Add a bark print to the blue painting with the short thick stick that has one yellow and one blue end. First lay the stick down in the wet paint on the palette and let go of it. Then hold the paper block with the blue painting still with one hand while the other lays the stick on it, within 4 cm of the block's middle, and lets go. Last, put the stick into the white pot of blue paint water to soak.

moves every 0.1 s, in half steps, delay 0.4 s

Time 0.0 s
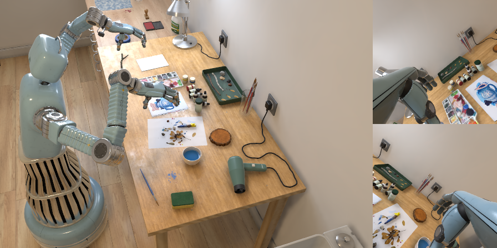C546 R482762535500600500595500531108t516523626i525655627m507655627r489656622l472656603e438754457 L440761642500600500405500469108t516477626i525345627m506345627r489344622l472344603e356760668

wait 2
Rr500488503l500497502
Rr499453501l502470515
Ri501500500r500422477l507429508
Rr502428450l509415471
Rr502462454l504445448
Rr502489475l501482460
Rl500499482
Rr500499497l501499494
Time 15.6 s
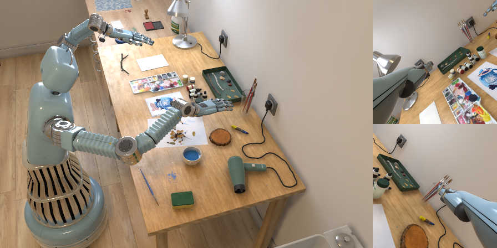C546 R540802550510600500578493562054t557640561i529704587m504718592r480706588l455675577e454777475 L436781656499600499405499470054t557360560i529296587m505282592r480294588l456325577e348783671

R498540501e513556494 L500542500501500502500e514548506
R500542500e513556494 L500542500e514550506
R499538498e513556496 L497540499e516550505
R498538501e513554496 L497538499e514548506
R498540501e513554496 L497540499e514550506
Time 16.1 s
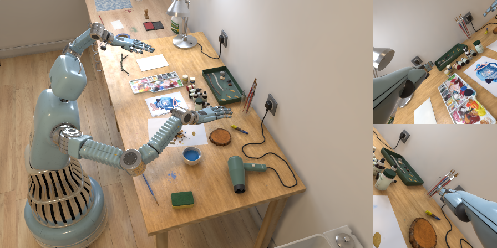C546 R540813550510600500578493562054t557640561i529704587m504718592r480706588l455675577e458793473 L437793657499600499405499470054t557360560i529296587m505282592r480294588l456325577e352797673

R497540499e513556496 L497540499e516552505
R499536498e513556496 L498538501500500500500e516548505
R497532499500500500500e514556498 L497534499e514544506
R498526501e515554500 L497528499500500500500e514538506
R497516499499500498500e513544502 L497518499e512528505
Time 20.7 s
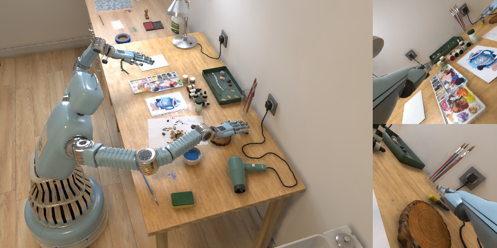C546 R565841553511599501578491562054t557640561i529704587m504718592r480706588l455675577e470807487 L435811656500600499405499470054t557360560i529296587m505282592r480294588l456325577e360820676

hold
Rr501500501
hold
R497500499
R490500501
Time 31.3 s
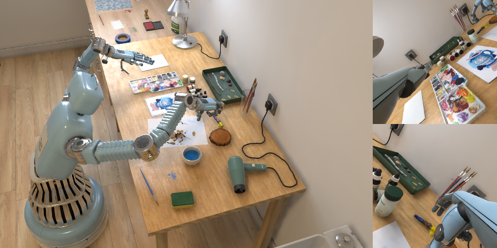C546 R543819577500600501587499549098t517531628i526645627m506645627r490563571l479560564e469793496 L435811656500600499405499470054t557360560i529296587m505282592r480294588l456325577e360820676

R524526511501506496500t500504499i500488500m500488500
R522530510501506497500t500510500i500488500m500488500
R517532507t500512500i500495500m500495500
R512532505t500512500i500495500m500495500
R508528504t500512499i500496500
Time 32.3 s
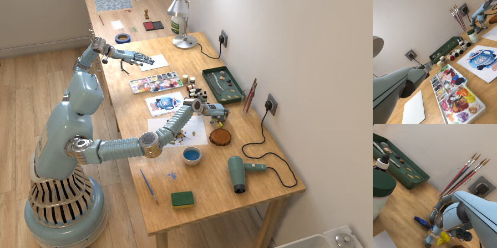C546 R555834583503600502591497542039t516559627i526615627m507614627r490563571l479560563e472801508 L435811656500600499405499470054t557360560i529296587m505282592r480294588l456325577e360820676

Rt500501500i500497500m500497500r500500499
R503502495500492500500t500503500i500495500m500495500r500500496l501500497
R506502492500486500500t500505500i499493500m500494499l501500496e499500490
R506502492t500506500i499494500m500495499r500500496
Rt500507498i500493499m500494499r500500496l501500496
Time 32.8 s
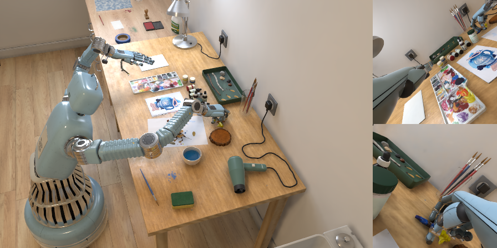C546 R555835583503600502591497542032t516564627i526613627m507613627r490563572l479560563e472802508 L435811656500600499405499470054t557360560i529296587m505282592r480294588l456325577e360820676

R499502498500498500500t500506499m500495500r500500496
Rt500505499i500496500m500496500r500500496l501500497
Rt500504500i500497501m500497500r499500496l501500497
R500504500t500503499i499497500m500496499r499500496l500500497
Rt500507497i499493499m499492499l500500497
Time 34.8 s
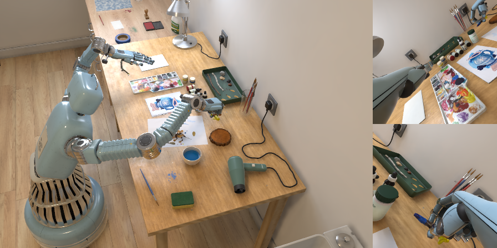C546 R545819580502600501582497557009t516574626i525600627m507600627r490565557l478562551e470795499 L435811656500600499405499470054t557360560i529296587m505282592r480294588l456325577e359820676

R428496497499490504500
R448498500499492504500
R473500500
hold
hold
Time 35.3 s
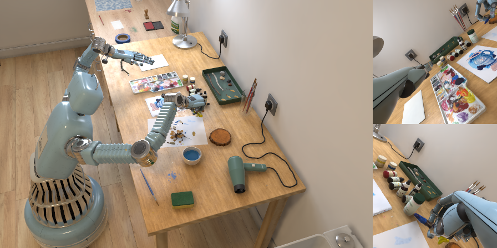C546 R522816580502600501576498566009t516574626i525600627m507600627r490565557l478562551e466792487 L435811656500600499405499470054t557360560i529296587m505282592r480294588l456325577e360820676

hold
R497498499
R497490499e498496501 L497492499e496494499
R497478499e499496504 L496480499501500497500e491480497
R496464499e498492507 L495468497e484468497
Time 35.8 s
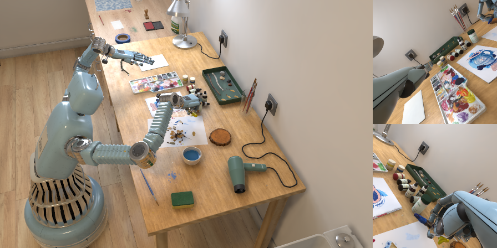C546 R519816580500600500574499567009t516574626i525600627m507600627r490565557l478562551e466792486 L435811656500600499405499470054t557360560i529296587m505282592r480294588l456325577e360820676

R497460499499500498500m499495498e497486509 L497460499e484456495
R497450499e493474511 L497450499e481444493
R497442499e492470513 L495442497e479438492
R497448499e492470513 L497448499e479440494
R498462501e490472507 L500462500e482456495
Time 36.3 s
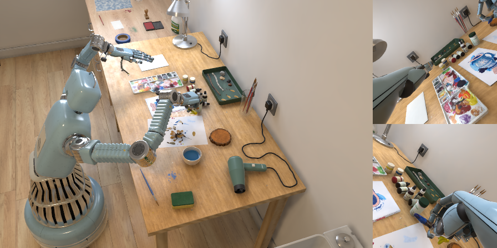C546 R519808580501600500574499567009t516574626i525600627m507600627r490565557l478562551e465790487 L435804656500600500405500470054t557360560i529296587m505282592r480294588l456325577e357813675

R500462500e488470508 L500462500e482456495
R500456500e487464510 L499456498501500497500e479448494
R497454499e485464507 L497456499e477446494
R500454500e486464509 L500454500e479444494
R500458500e488466508 L500458500e482446495
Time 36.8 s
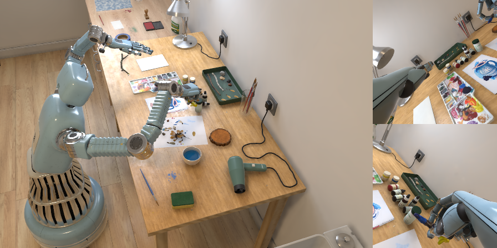C546 R518795579501600500574499567009t516574626i525600627m506600627r490565557l478562551e463781490 L435791656500600500405500470054t557360560i529296587m505282592r480294588l456325577e352797673

R499464498e490472507 L499462498e484454495
R500470500e489476505 L500468500e486460496
R500466500e488470508 L500464500e484454495
R500458500e487466510 L499458498e481444493
R500456500e487466512 L499456498e481440491
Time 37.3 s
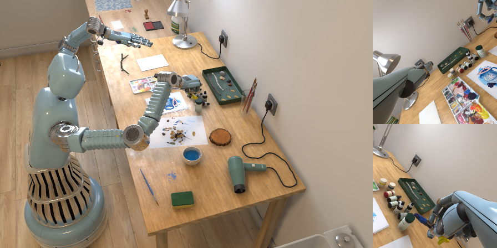C546 R518783579501600500574499567009t516574626i525600627m506600627r490565557l478562551e459771493 L434779656501600500405501470054t557360560i529296587m505282592r480294588l456325577e346782671

R500466500e488470510 L500464500e483450493
R502468499e488472510 L501464502e486450494
R500462500e487468512 L502462499498500501500e485444492
R500464500e488468514 L500462500e485442492
R502472499e488474514 L502470499e486452494
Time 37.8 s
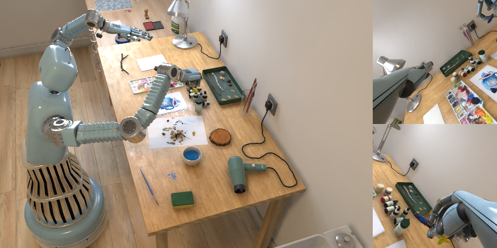C546 R518774579501600500574499567009t516574626i525600627m506600627r490565557l478562551e457764496 L435770656501600501405501470054t557360560i529296587m505282592r480294588l456325577e342770670

R502484499500500500500e491484511 L503480501e491466497
R502494499e499496511 L502490499
Re502506508 L502498499500500500500
R502500499
R498492501500500500500
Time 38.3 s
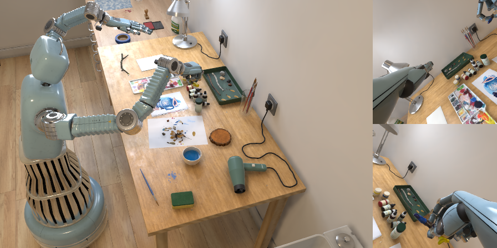C546 R519765579501600500574499567009t516574626i525600627m506600627r490565557l478562551e453755500 L435761656500600500405500470054t557360560i529296587m505282592r480294588l456325577e337753668

R497496499
hold
R492506507
R478514517 L499498498
R464528532500496500500
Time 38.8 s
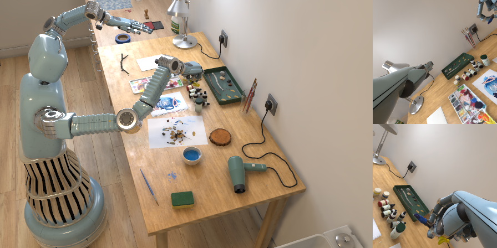C546 R519766580500600500574500567009t516574626i525600627m506600627r490565557l478562551e453756501 L435761656500600500405500470054t557360560i529296587m505282592r480294588l456325577e337752667

R452542546
R442550556500496500500
R438552557500494500500
R436554558501494502500
R436554558501496502500
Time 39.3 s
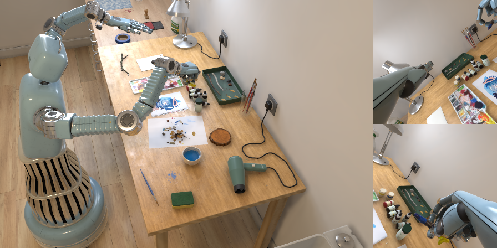C546 R512772586500600500573500568009t516574626i525600627m506600627r490565557l478562551e453761501 L435761656500600500405500470054t557360560i529296587m505282592r480294588l456325577e337752667

R437552559501494502500
R437552559
R437552559500496500500e496524535
R437552559500494500500e495522537
R437550561
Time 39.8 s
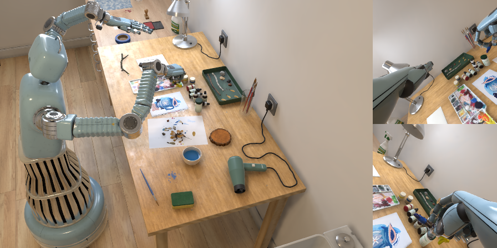C546 R495787603500600500570500572009t516574626i525600627m506599627r490565557l478562551e453770507 L435761656500600500405500470054t557360560i529296587m505282592r480294588l456325577e337752667

R437550561500496500500
R436548562500494500500
R436546564
R436546564500496500500
R436544564500494500500
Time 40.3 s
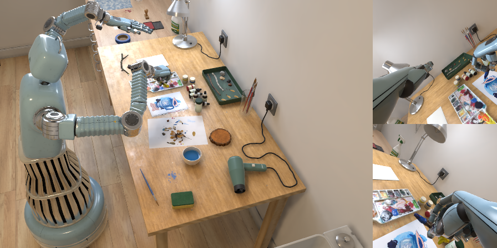C546 R478802620500600500567500574009t516574626i525600627m506599627r490565557l478562551e451777518 L435761656500600500405500470054t557360560i529296587m505282592r480294588l456325577e337752667

R437542566502494499500
R437542566502494499500e468514558
R439538565e466508559
R442532564500496500500
R453528552500496500500
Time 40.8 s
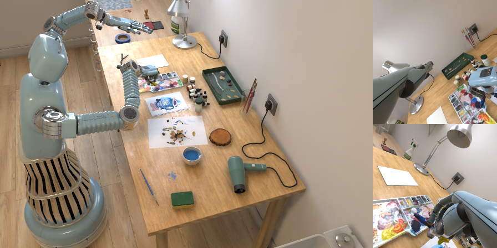C546 R460814638500600500563500577009t516574626i525600627m506599627r490565557l478562551e445784534 L435761656500600500405500470054t557360560i529296587m505282592r480294588l456325577e337752667

R466516538502496499500
R479508521 L499498498
hold
hold
hold
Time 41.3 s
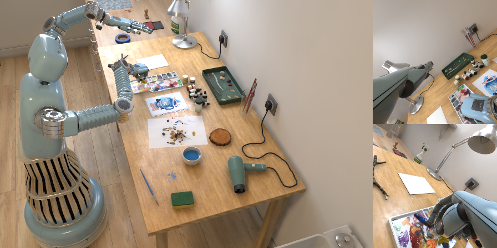C546 R446823653499600499560501580009t516574626i525600627m506599627r490565557l478562551e436786548 L435761656500600500405500470054t557360560i529296587m505282592r480294588l456325577e337752667

hold
hold
R501514497
R503528497
R503534497
R501532497
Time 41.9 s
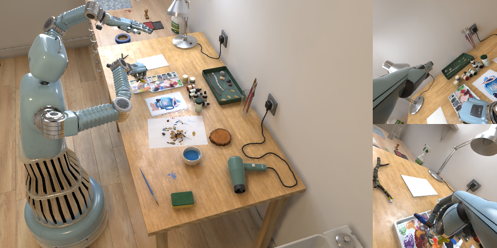C546 R446823654500600500560500580009t516574626i525600627m506599627r490565557l478562551e435786549 L435761656500600500405500470054t557360560i529296587m505282592r480294588l456325577e337752667

R499528498
R500522500
hold
R499502498
hold
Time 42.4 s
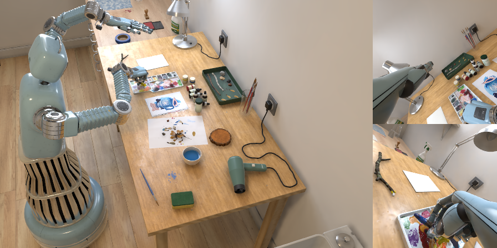C546 R446831654500600500560500580009t516574626i525600627m506599627r490565557l478562551e434791548 L435761656500600500405500470054t557360560i529296587m505282592r480294588l456325577e337753667

hold
Rt501504499i500496499m500496498
Rt500501500i500499500m500499500
R500496500t500499500i500501500m500501500
R500494500t500497500i500504500m500504500
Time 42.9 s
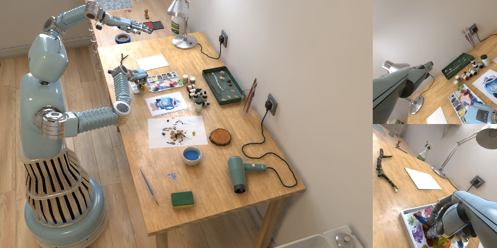C546 R446833654500600500560500580009t516574626i525600627m506599627r490565557l478562551e434792548 L435761656500600500405500470054t557360560i529296587m505282592r480294588l456325577e337752667

Rt500497502i500505500m500505500
R499496498t500490500i500512500m500513500r500499506l501499505
R499488498t500494500r500499505
R500476500t500498499m500507500r500499509l502499508
R500466500t500499500r500500505l501500504e507476502
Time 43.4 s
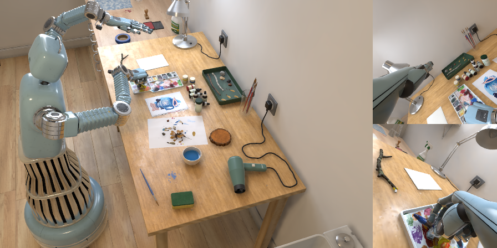C546 R446833654500600500560500580014t516571627i526602627m507602627r490565557l478562551e434791548 L435761656500600500405500470054t557360560i529296587m505282592r480294588l456325577e337752667

R499460498t500497500r500501504l501501503
R499462498t500502498r500500503l501500502
R500472500t501502498r500500503l501500502
R500484500t500502499l501500502
Rr500500502l501500502
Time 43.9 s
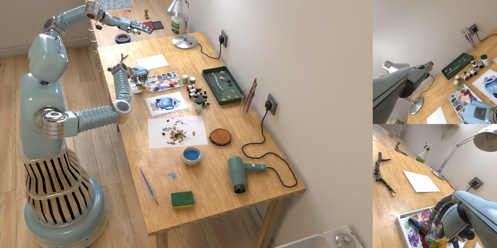C546 R446827654500600500560500580034t516563629i526613627m507614627r490563567l479561559e435787548 L435761656500600500405500470054t557360560i529296587m505282592r480294588l456325577e337752667

hold
hold
R494516502500502500500
R490532503500504500500
R489542504500504500500
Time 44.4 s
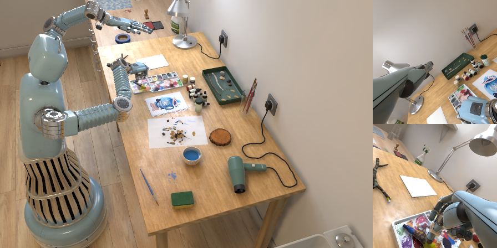C546 R446822654500600500560500580032t516565627i526613627m507614627r491564571l479561563e435785548 L435761656500600500405500470054t557360560i529296587m505282592r480294588l456325577e337752667

R492540502
R496536499
R499526498
R500512500
R500502500
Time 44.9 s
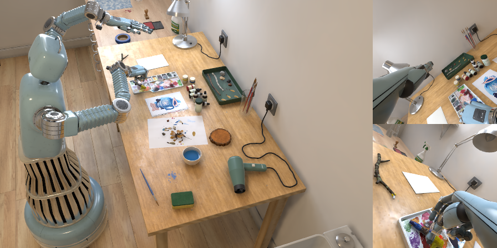C546 R444830655500600500562500578032t516565627i526613627m507614627r491564571l479561563e433790549 L435761656500600500405500470054t557360560i529296587m505282592r480294588l456325577e337752667

hold
Ri500500501
Rt500504501i500495501m500495500
R499500498503500497500t500505502
R499500498505500496500i500495500m500495500
Rt500505499i500495500m500495500
R499502498502500499500t500506498i500495500m500495500
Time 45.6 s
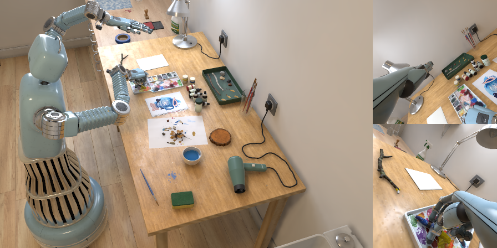C546 R444834655500600500562500578030t516566627i526612628m507613627r491564571l479561563e432792549 L435761656500600500405500470054t557360560i529296587m505282592r480294588l456325577e337752667

Rt500511497i500495500m500495500
Rt500502499i500495500m500495500
Rt500496501i500499500m501500500
Ri499499499m500499499l501500499
Rt501501500i499498499m500498499r500500496l501500497
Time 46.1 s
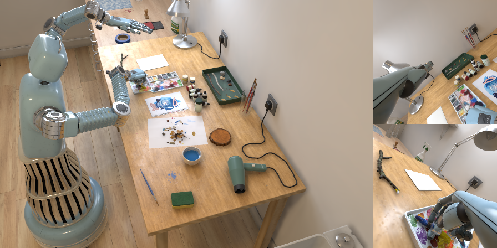C546 R444834655501600503562497578011t516576627i526604628m507604627r491564571l479561563e433793548 L435761656500600500405500470054t557360560i529296587m505282592r480294588l456325577e337752667

Rt500504500i499496499m499496499l501500496
Ri500497499r500500496l501500496
R500500500t501504498i500497499r499500496l501500497
R500488500499502498500t501509496i500492499m500493499r499500496l501500497
R501470497500504500500r499500496l500500497e506480505
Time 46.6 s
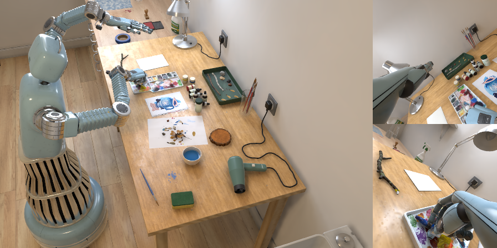C546 R444833655501600503562497578011t516574628i525601627m507602627r491563568l480561560e433793548 L435761656500600500405500470054t557360560i529296587m505282592r480294588l456325577e337752667

R511452488500512500500m500493499r500500496l500500497e511470503
R530446474498520501500r500500496l500500497
R553456454499520503500r500500497l501501497
R572474436499518503500i499495499r499501497 L499502498500502500500
R582488426498514501500l500501498 L498522492500508500500
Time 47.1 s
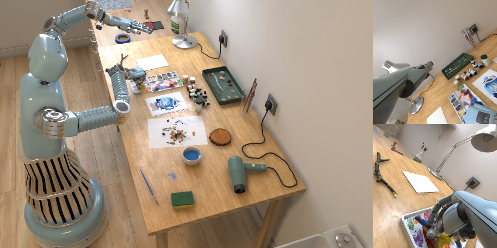C546 R445828654502600503566497575008t516574627i526599627m507600627r490563562l479561555e434789548 L435761656500600500405500470054t557360560i529296587m505282592r480294588l456325577e337752667

R584494426498512501500 L494546487500514500500
R582496426498512501500r500502499e532498435 L488572483500522500500
R581500424498512501500e528496437 L485592478501528502500
R580504427498514501500e522498443 L484602476501530502500
R572510434499516503500e515502453 L484604476500532500500
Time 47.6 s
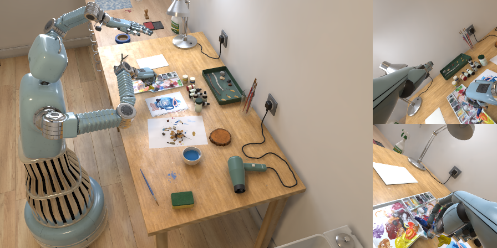C546 R464821637501600502577498564008t516574627i526598628m507600627r490563558l478562551e442788536 L435766655500600500403500476054t557360560i529296587m505282592r480294588l456325577e337759669

R550514453499516503500 L486606475500530500500
R530514474498514501500 L490606474501528502500
R512510490499510498500 L492604473501528502500
R501504497 L495606472501530502500
L502604472500532500500
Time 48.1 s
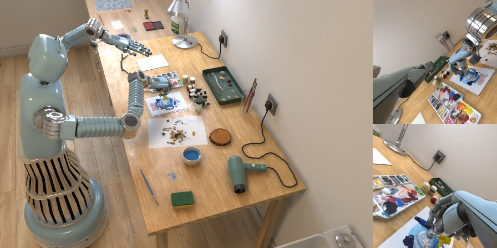C546 R484823619499600501584500554008t516574627i526598628m507600627r490565558l478562551e448788522 L431793648501600500400501504054t557360560i529296587m505282592r480294588l456325577e332789666

L508602470500534500500
L514592472500536500500
L519578475500534500500
L519556481500526500500
L515536489500516500500
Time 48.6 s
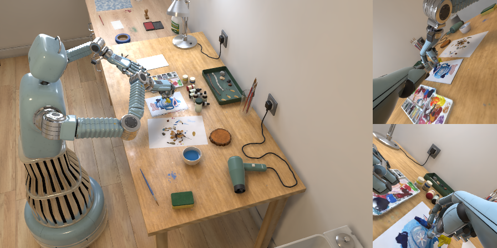C546 R485824618500600500587500550008t516574627i526598628m507600627r490565558l478562551e447789523 L431822641500600500406500533054t557360560i529296587m505282592r480294588l456325577e328805659

L506516494500508500500
hold
L500498500
hold
L500500500
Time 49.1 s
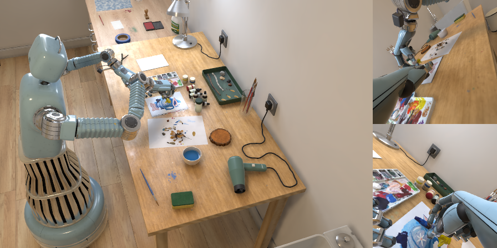C546 R485824618500600500587500550008t516574627i526598628m507600627r490565558l478562551e447789523 L435836637500600500415500553054t557360560i529296587m505282592r480294588l456325577e334810657

L497512499
Rt502508497i498494498 L497524499
L499526498
R500502500 L499524498
R499512498 L497522499
R497524499 L498520501
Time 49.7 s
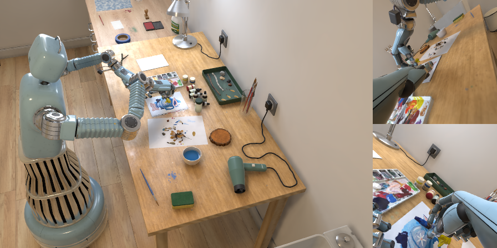C546 R485824618500600500587500550008t516574627i526598627m507600627r490565558l478562551e447789523 L435839637500600500415500553054t557360560i529296587m505282592r480294588l456325577e333812657

R497528499 L500512500m500499498
R499528498 Lm500500499
R499526498
R500520500 Lm500502503
R500510500 Lm500503505
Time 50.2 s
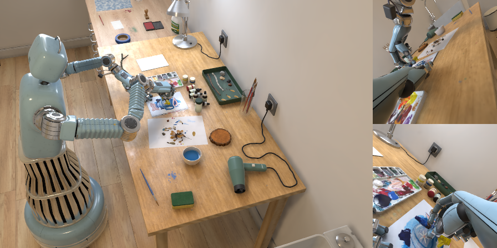C546 R485828618500600500587500550008t517574627i526598627m507599627r490565558l478562551e447790522 L435844637500600500415500553055t557360560i529296587m505280589r480294588l456325577e332814655

Lm500503506
Lm499503506
Lm499504506
Rt500506498i499496499m500496498 Lm499504506
R500498500t500502500i500499500m500499500 Lm500504506
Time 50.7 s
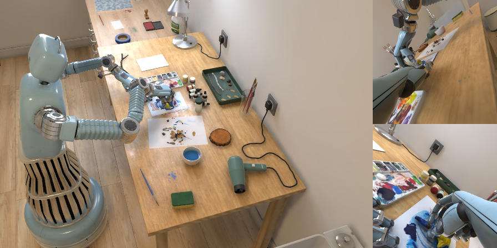C546 R485833618500600500587500550008t517574627i526598627m507599627r490565558l478562551e446794522 L435844637501600500415501553055t557360560i529296587m505281589r480294587l456325577e332814655

Rt500499500i500501500m500501500
R500496500t500497500i500503500m500503500 Lm500504507
Rt500496501i500505500m500505500
R500496500t500487499i500515500m500514500r500499506l501498504 Lm500504507
R500496500t500489500i500512500m500511500r500499505l501498505
R500488500t500495500r500499509l501499507 Lm500504507
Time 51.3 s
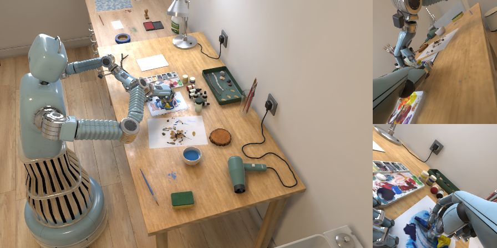C546 R485833617500600500587500550011t516572627i526600627m507600628r490565558l478562551e446793522 L435844636501600499415501553055t557360560i529296587m505282590r480294588l456325577e332814655

R500476500t500503500r500500505l501500505 Lm500504508
R497464503r500501504l501501504
R495460506r500500503e507472508
R494464508r500500503l501500502e505474511 Lm499503505
R496472508t500501499l501500502
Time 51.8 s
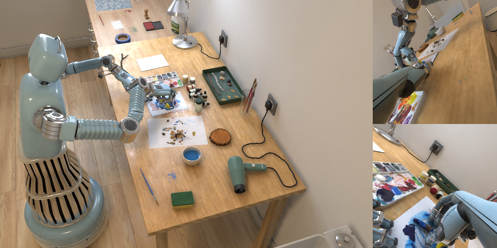C546 R485831618500600500587500550036t516561628i526613627m507613627r491563566l479560558e446792522 L435844636502600499415502553055t557360560i529296587m505282590r480294588l456325577e332814655

R497486505r500500502
Rr500499502
hold
Lm500504506
R501502497
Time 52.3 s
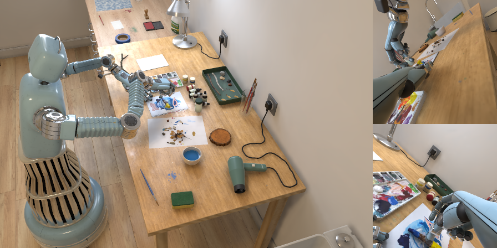C546 R484822619500600500587500550032t516565627i526614627m507614627r491564570l479561562e447787524 L435844636502600499415502553055t557360560i529296587m505281591r480294588l456325577e332814655

R503514491500498500500 Lm500505507
R507528481500496500500
R507540481500496500500
R504544486
R502538493 Lm500505508
R501526497
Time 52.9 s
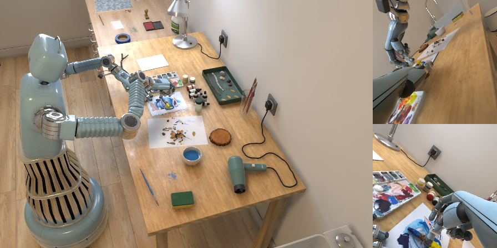C546 R484825617500600500586500551032t516565627i526614627m507614627r491563572l479561563e447789522 L435844636502600499415502553054t557360560i529296587m505282591r480294588l456325577e332814655

R499514498
hold
R500502500
Lm499505508
Rt500504501i500495500m500495500 L498502501m499505509
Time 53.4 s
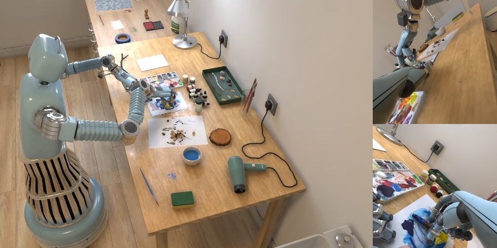C546 R485833615500600500586500552032t516565627i526613627m507614627r491563572l479561563e446794519 L435844636502600499415502553054t557360560i529296587m505282591r480294588l456325577e332814655

R498500501501498497500t500505501 L497488503501498504500
R497500499503498495500t500504502i500495501m500495500 L496470508501496504500m500505508
Rt500505499i500495500m500495500 L493450519501492504500
Rt500505498i500495500m500495500 L489436533501490502500m500498497
Rt500509498i500495500m500495500 L485442545501492502500m500495493
R500500500t500502499i500495500m500495500 L483456552500494500500m500496493
Rt500497501i500499500m500499500 L485472545500494500500
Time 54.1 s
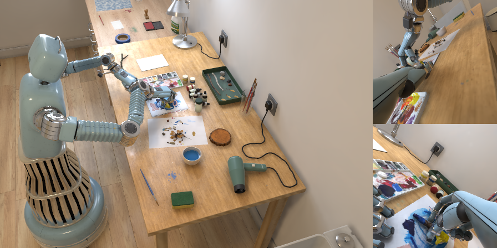C546 R485833616502600502585497553022t516570629i526608628m507608627r491563572l479561563e446795518 L434839638501600500414501551052t557360560i529296587m504287599r480294588l456325577e332811657

Rt500497500i499499499m500499499r499500499l501500499 L489486533
Rt500501500i499498499m500498499r500500496l501500496 L495492516
Rt500504499i499497499m500497499
Rr500500496l501500496 L500500500
R500500500t501504498i500497500m499497499r499500496l501500497
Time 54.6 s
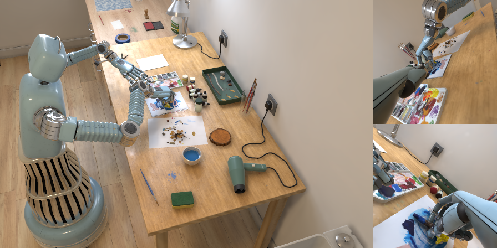C546 R485833616502600502585497553013t516574627i526603628m507603628r491563572l479561563e446795518 L430827649501600500411501545054t557360560i529296587m504283592r480294588l456325577e328805660

R500488500r499500496l501500497
R500468500499500496500t501506496i500495499m500494499r500500496l500500497
R498440501493500492500r500500496l500500497e512460511
R498420501486498490500i499495499r500500496l500500497
R500412492481496485500t500506498l500501497
